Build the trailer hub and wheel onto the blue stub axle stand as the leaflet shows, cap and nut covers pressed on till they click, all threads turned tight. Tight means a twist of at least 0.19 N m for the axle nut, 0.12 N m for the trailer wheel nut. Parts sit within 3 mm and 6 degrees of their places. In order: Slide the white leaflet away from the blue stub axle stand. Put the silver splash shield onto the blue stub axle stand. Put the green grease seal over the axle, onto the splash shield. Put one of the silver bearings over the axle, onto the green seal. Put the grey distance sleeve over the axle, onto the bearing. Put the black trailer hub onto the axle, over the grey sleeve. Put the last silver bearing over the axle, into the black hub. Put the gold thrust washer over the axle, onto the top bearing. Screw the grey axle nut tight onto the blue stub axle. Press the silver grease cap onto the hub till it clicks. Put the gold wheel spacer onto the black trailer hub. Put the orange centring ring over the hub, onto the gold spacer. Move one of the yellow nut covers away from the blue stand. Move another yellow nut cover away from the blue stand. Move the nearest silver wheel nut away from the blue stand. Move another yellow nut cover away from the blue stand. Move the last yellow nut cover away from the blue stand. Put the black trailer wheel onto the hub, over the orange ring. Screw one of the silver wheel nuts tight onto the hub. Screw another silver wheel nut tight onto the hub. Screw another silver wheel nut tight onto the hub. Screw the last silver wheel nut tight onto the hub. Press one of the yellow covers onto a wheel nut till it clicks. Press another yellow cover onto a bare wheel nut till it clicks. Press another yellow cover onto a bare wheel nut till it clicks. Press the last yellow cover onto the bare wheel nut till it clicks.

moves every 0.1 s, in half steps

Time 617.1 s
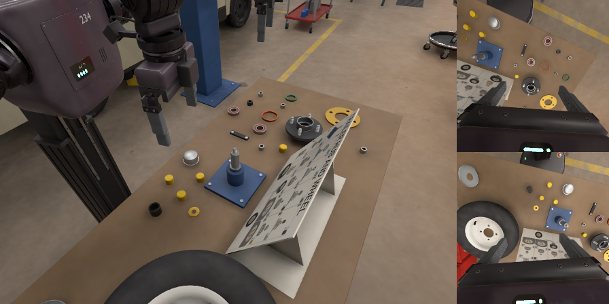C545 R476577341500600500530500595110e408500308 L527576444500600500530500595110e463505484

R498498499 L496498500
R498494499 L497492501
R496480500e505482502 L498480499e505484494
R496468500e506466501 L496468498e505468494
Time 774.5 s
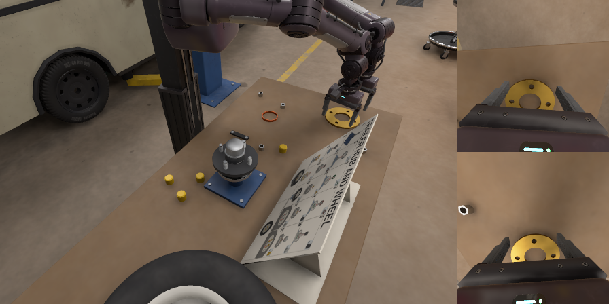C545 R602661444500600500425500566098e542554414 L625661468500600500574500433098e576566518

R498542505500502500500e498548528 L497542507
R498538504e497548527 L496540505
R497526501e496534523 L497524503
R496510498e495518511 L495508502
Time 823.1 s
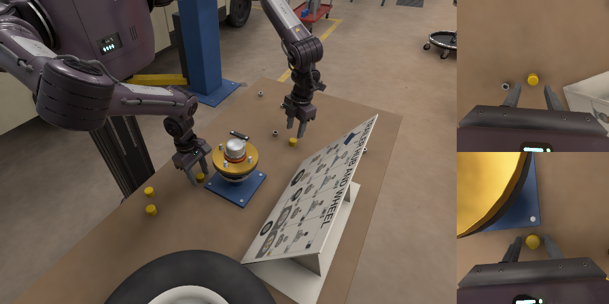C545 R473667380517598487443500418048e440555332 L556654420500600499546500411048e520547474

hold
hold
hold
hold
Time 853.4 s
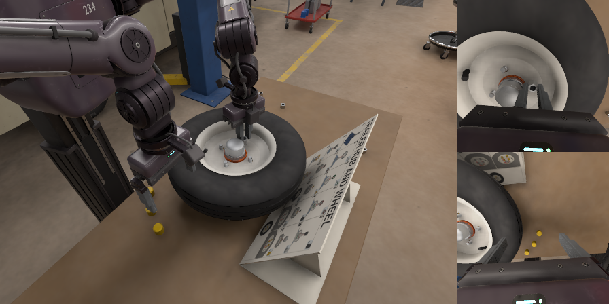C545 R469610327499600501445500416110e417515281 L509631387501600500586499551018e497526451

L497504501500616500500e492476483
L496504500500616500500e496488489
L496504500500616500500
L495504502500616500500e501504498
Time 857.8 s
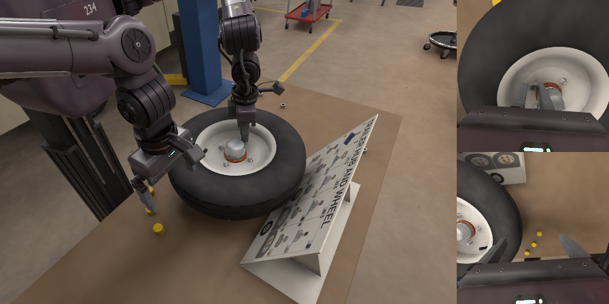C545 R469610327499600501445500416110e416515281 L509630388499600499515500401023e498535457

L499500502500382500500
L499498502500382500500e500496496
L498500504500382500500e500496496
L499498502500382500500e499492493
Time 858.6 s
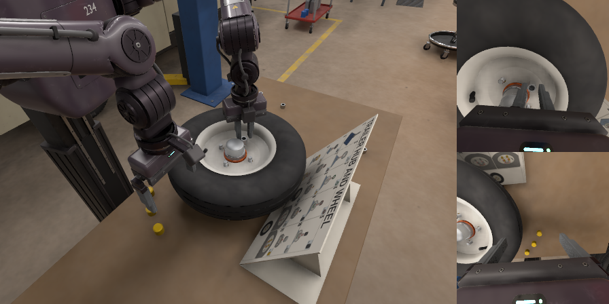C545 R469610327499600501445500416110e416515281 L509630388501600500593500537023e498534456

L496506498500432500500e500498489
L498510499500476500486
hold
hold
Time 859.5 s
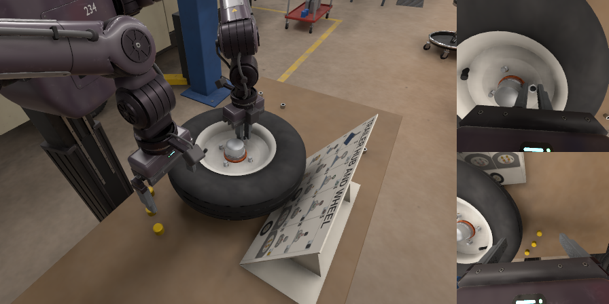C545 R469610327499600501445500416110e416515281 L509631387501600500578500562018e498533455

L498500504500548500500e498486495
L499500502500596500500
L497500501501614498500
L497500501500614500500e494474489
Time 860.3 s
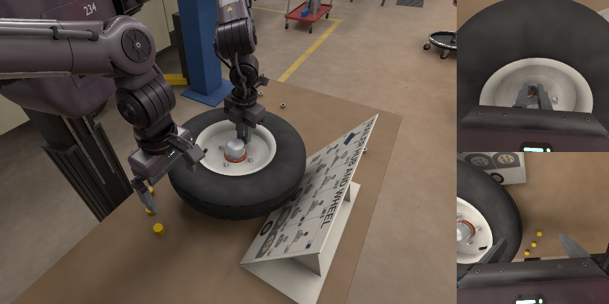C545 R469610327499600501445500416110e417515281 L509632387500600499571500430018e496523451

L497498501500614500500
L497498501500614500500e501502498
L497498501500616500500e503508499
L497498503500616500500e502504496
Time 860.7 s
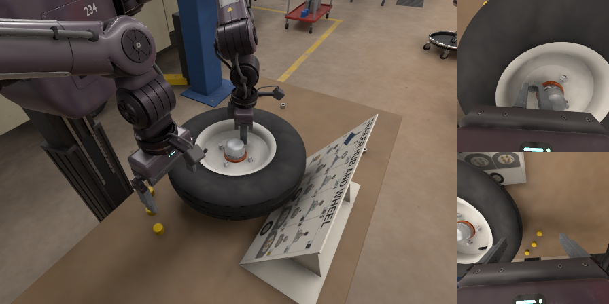C545 R469610327499600501445500416110e416515281 L509632387499600500492500400018e496523451

L497498503500614500500e501500494
L498498504500614500500e500498491
L498498504500614500500e501504494
L498498504500614500500
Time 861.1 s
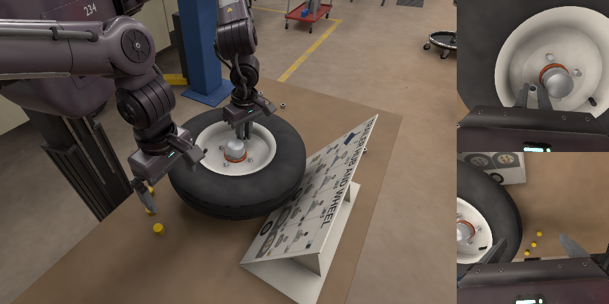C545 R469610327499600501445500416110e416515281 L509632387499600500413499451018e496523450

L498498504500614500500e502504496
L498498504500616500500e502506495
L498498504500616500500e502504496
L498498504500614500500e501502494
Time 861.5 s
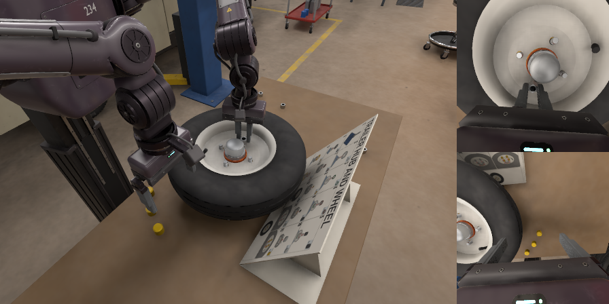C545 R469610327499600501445500416110e416515281 L509632387500600500403500525018e496523450

L499498502502614501500e501500494
L499498502502616501500
L499498502500616500500
L501498503500606500510
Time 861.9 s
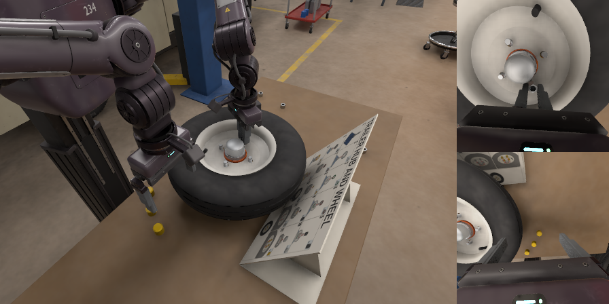C545 R469610327499600501445500416110e416515281 L509632387500600501466499594018e495520448

L501498503500566500505
hold
hold
L501498503500500500500
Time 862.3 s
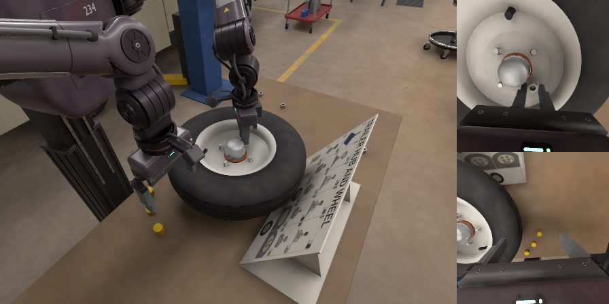C545 R469610327499600501445500416110e417515281 L509632387500600501485499599023e494518447

hold
L497498503500494500500
L495494502500464500500
L497490501500430500500
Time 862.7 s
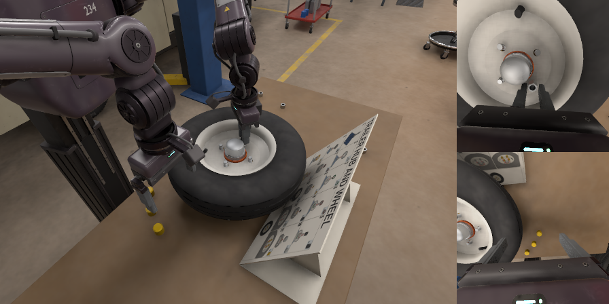C545 R469610327499600501445500416110e417515281 L509631387500600501467499594023e494519447

L500492504500404500500
L501496507500388500500
L500498504500384500500e508526510
L499500502500384500500
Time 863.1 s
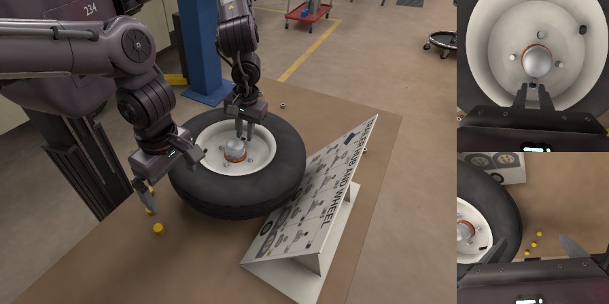C545 R469610327499600501445500416110e416515281 L510630388499600501408499539023e496524451

L497500501501382498500
L497498503501382498500
L497498501500382500500
L497500501500382500500e506528505
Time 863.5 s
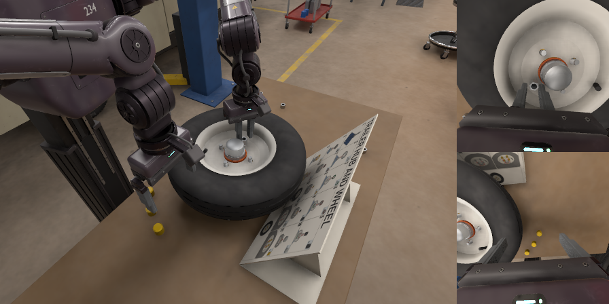C545 R469610327499600501445500416110e416515281 L509630388499600500412499452023e498531454

L499500502500384500500
L499498502500382500500
L497500501500382500500e502508501
L497500501500382500500e500498496
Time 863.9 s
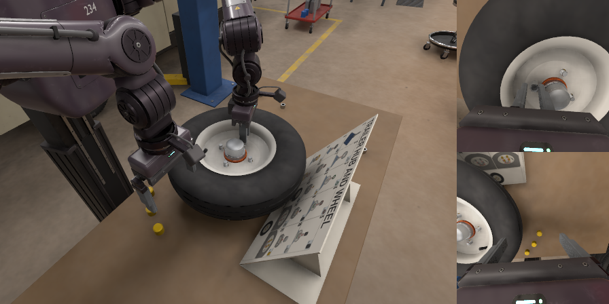C545 R469610327499600501445500416110e416515281 L510630388499600499482499402023e498535456

L497498501501384498500e500498496
L497498501501382498500e501502498
L499498502500382500500e501504498
L499500502500382500500e501502498
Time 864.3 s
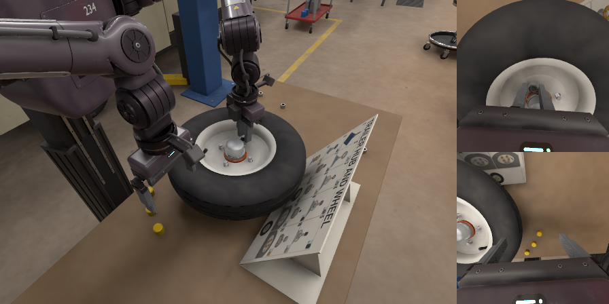C545 R469610327499600501445500416110e416515281 L509630388500600499566499424023e498535457

L499498502500382500500e501502494
L497498501500384500500e500494496
L497500501500384500500
L497498501500382500500e501500494
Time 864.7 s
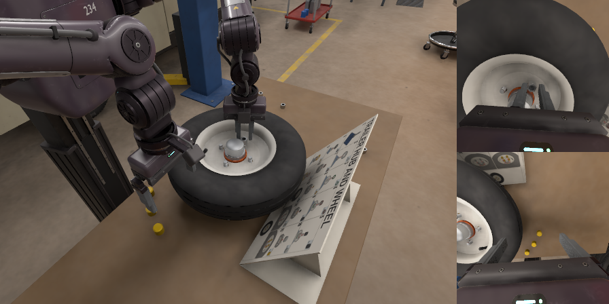C545 R469610327499600501445500416110e416515281 L509630388501600500600499503023e498535456

L497498501500382500500e500500489
L496498498500390500500e499492487
L496506498500432500500
L498508499500476500486
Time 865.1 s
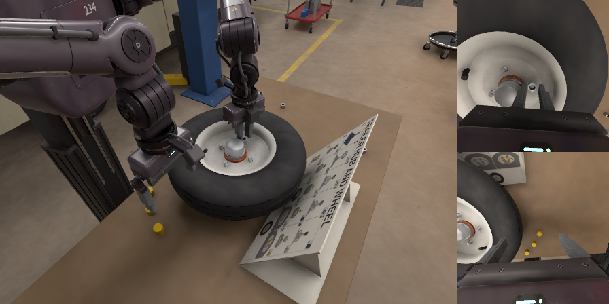C545 R469610327499600501445500416110e417515281 L509631387501600500578499562023e498534455

hold
hold
hold
hold
hold
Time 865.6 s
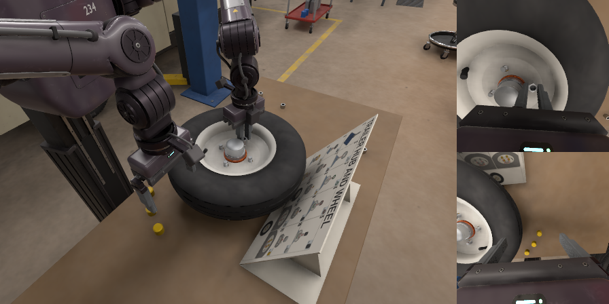C545 R469610327499600501445500416110e417515281 L509632387500600500578500563018e499534455

L498498504
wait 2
L498498504501548498500e497484492
L498498504501598498500
L498498504500614500500e495474487
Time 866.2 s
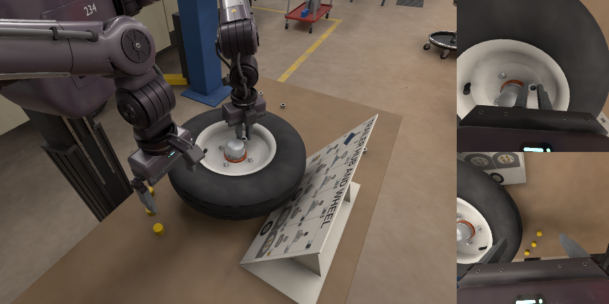C545 R469610327499600501445500416110e416515281 L509632387501600500595499531018e498532454

L498498504500614500500
L498498504500616500500
L500498504500616500500e492472483
L501498503501614498500
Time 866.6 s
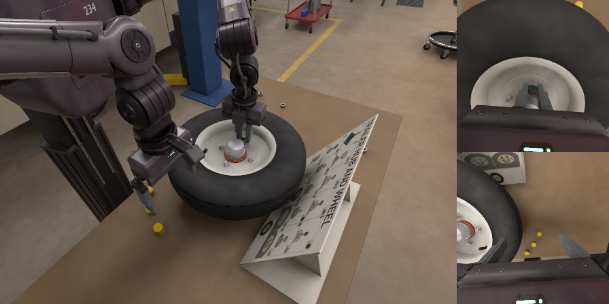C545 R469610327499600501445500416110e417515281 L509632387499600499585500447018e497526452

L501498503501614498500
L501498503498616499500e497492492
L501498503498616499500e501502498
L501498503498614499500
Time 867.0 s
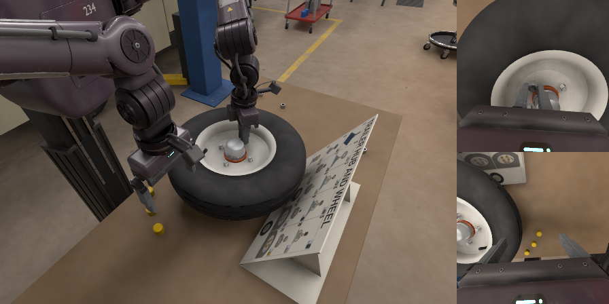C545 R469610327499600501445500416110e416515281 L509632387499600499514499401018e496523451

L501498503499614497500e502504496
L501498503499616497500
L501498503500616500500e502504496
L499498502500614500500e502508495
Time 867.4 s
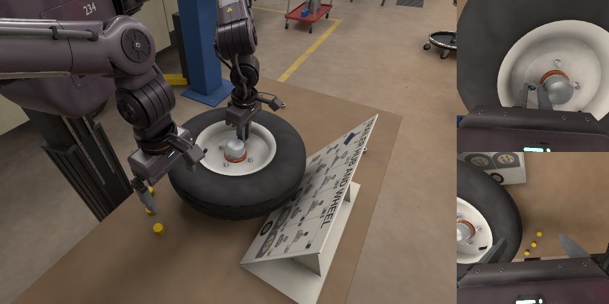C545 R469610327499600501445500416110e417515281 L509632387499600500442499419018e496523450

L499498502500614500500e501502494
L499498502500616500500e501502494
L499498502500616500500
L499498502500614500500e502504496
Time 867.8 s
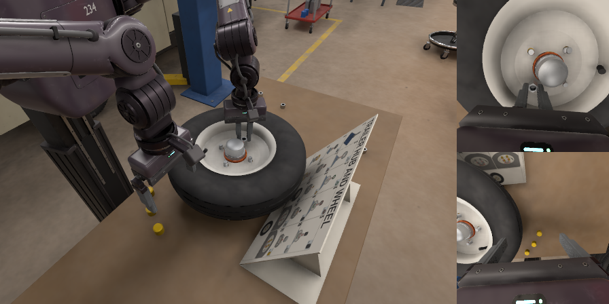C545 R469610327499600501445500416110e417515281 L509632387499600501400499503018e495522449

L499498502500614500500
L499498502499616502500e500500496
L499498502500616500500
L499498502500614500500
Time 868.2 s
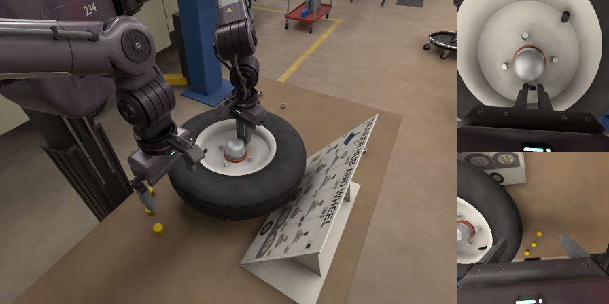C545 R469610327499600501445500416110e416515281 L509632387500600501438499579018e495521449

L499498502500606500510
L499498502500566500505
L499498502500524500500
hold
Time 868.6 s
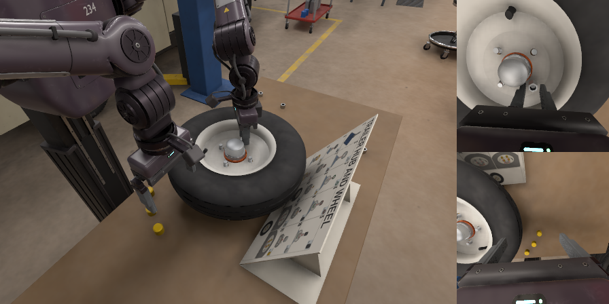C545 R469610327499600501445500416110e416515281 L509632387500600501485499599028e494518446

L497500503
hold
L497498503500496500500
L497494501500482500500
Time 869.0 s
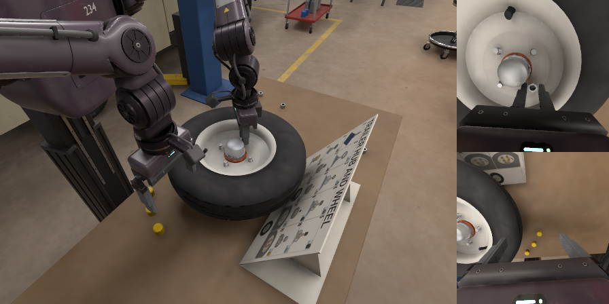C545 R469610327499600501445500416110e417515281 L509632387500600501484499599023e494518447

L497490501500460500500
L500492504500426500500
L501496507500396500500
L500500504500386500500
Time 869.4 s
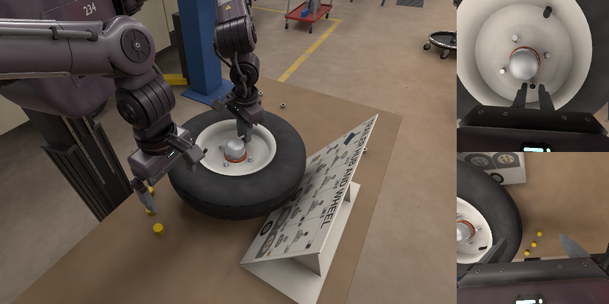C545 R469610327499600501445500416110e416515281 L509630388500600501437499577023e495521450

L499500502500384500500
L499498502500382500500
L497498503500382500500
L497500501501382498500
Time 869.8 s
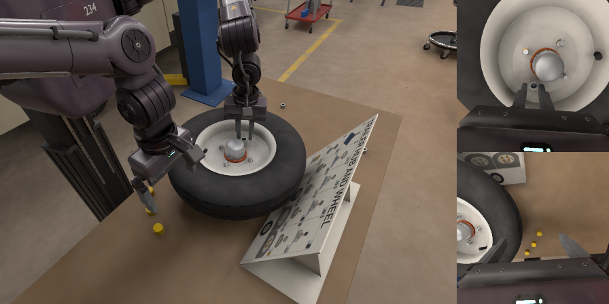C545 R469610327499600501445500416110e416515281 L509630388499600500400499499023e497529453

L499500502501382498500e506524507
L499498502500382500500
L497498501500382500500
L497500501500382500500e503514503
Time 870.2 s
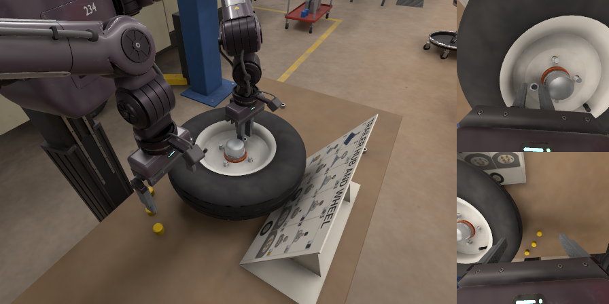C545 R469610327499600501445500416110e416515281 L509630388499600500438499421023e498534456

L497500501500384500500e500498500
L497498501500384500500
L497498501501382498500e501502498
L499500502501382498500
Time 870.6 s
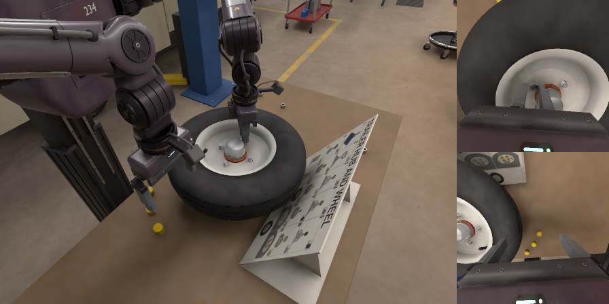C545 R469610327499600501445500416110e416515281 L509631388499600499522499403023e498535456

L499498502500382500500e500496496
L499500506500382500500
L501498507500392500500e500502500
L499508508500432500500e500498496
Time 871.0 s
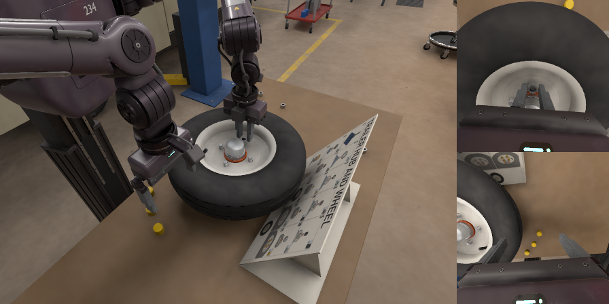C545 R469610327499600501445500416110e417515281 L510631388500600499589500454023e498535457

L498512504500476500486e500492491
hold
hold
hold
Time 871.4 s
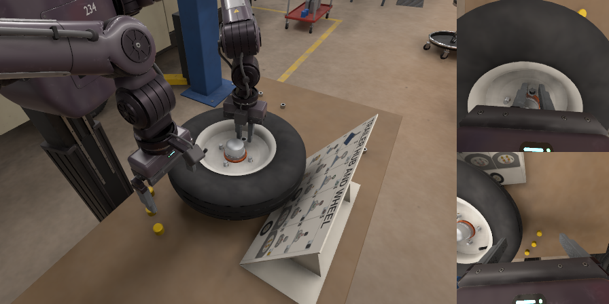C545 R469610327499600501445500416110e416515281 L510633389500600500593500464019e498534456

hold
hold
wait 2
L502500501498546499500
L503500499498592499500
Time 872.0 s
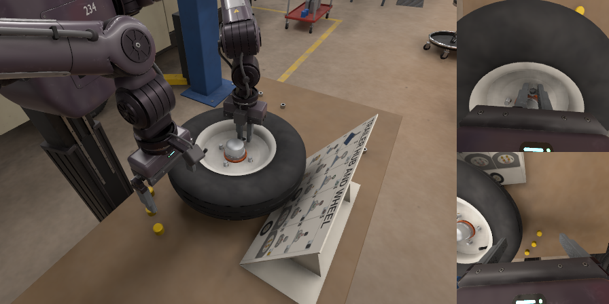C545 R469610327499600501445500416110e417515281 L510633389500600499587500451018e498534456

L503500497501608498500e496476479
L502500496501610498500
L500500496500610500500
L500500496500602500510e495478478
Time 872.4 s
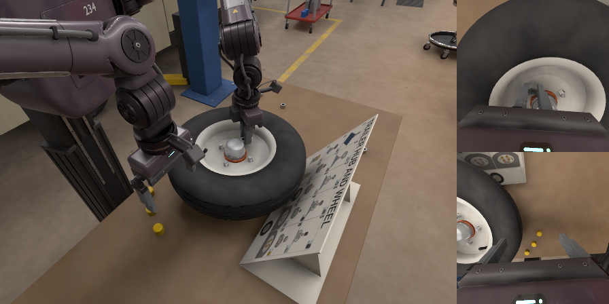C545 R469610327499600501445500416110e417515281 L511633387499600499523500403018e497528453

L499500497500564500505
hold
hold
hold
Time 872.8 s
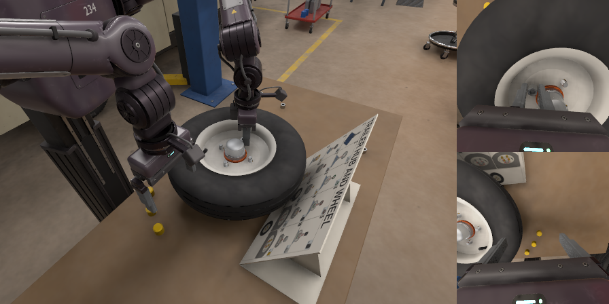C545 R469610327499600501445500416110e416515281 L511633387499600500495500400028e497526451

hold
L497496503498494499500
L497490503498466499500
L497484503500434500500
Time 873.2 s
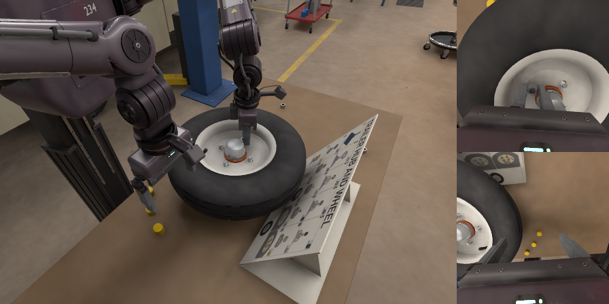C545 R469610327499600501445500416110e416515281 L511632387500600499506499400023e497527452

L494488504500406500500e504516511
L491496505500390500500e505520509
L491500505500384500500e506526507
L495498502500382500500e506526507
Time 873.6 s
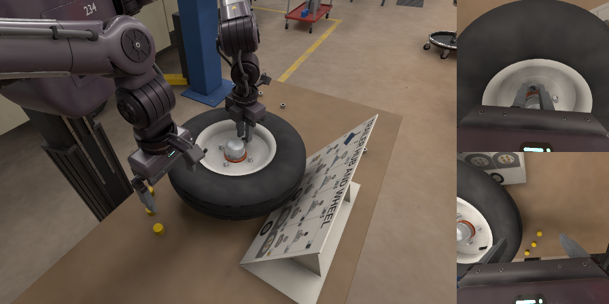C545 R469610327499600501445500416110e416515281 L509631388500600499575499434023e498531455

L497498503500382500500
L499500502500382500500e504520500
L498500499500384500500e501504492
L495500498500392500500
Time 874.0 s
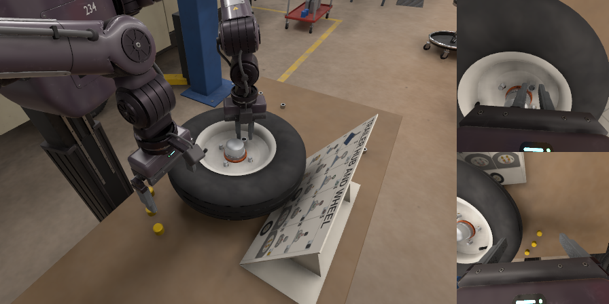C545 R469610327499600501445500416110e416515281 L509631388501600500599499517023e498534456

L495502498500432500500
L497506501500476500486
L499504502500496500500
hold
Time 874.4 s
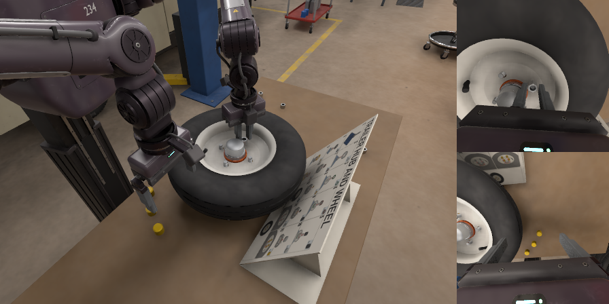C545 R469610327499600501445500416110e416515281 L509632387501600500589499546023e499536456

hold
hold
hold
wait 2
L499498502500546500500e499488493
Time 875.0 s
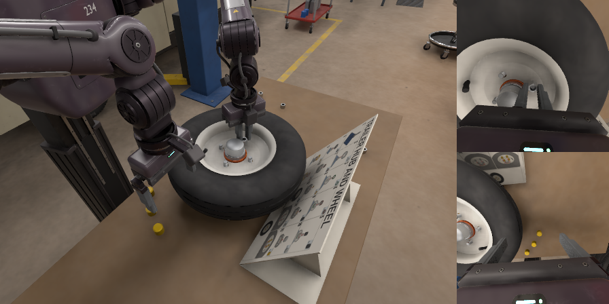C545 R469610327499600501445500416110e416515281 L509632387501600500589499546018e499536456

L499498502500594500500
L497498501500610500500e496474489
L497498501500610500500
L497498501500610500500
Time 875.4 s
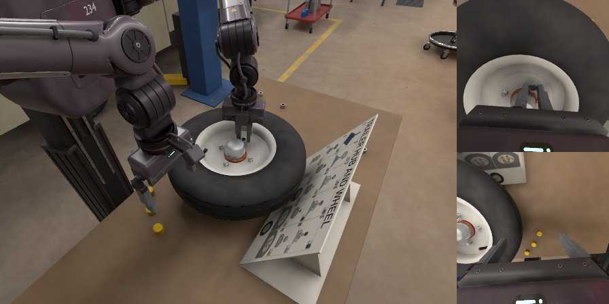C545 R469610327499600501445500416110e417515281 L509632387500600499596499471018e498531454

L497498501500610500500e494474484
L497498501500610500500
L497498501500610500500
L497498501500610500500e492474483
